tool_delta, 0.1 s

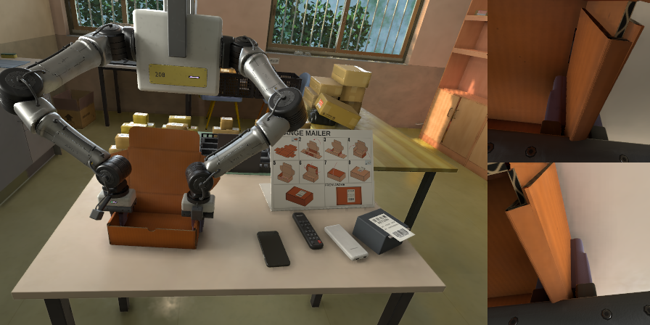R -328 608 733, 0 100 0, -100 0 -2, 8. L -88 610 738, 0 100 0, 100 0 2, 9. Base. Camera 1436, 4 45 89, 100 -9 0

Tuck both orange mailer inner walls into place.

R498499505500500500492 L503501515500500500498 B500500500
